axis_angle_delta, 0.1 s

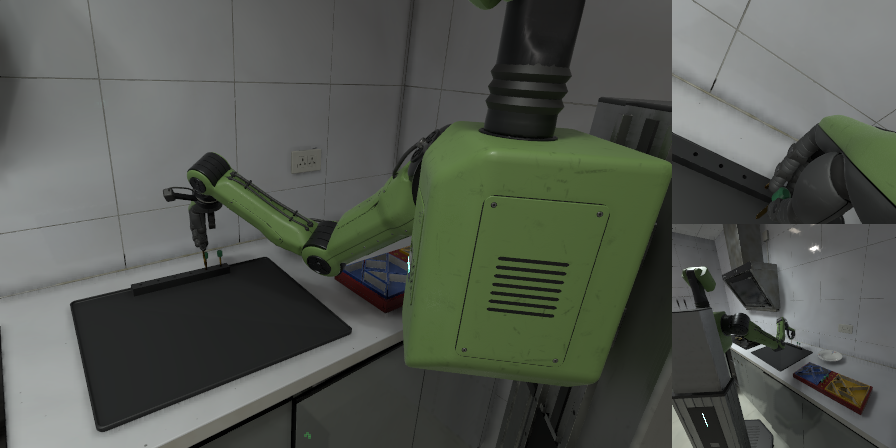R 576 -457 131, -3 -1 -100, 54 -84 -1, 6, tips 16 37 125, 24 58 125, 6 58 126, -10 43 57. Base. Camera 175 410 550, 9 -93 -36, -99 -12 6

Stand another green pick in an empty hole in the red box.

position: -3.5 2.0 -0.3; rotation: 0.07 -0.16 -0.98 5.0; gripper: 0.0; thumb: 0.0 0.9 -0.3; index: -0.1 -0.5 -0.2; middle: 0.0 -0.5 -0.2; ring: 0.0 0.1 -0.1
base: 0.0 0.0 0.0
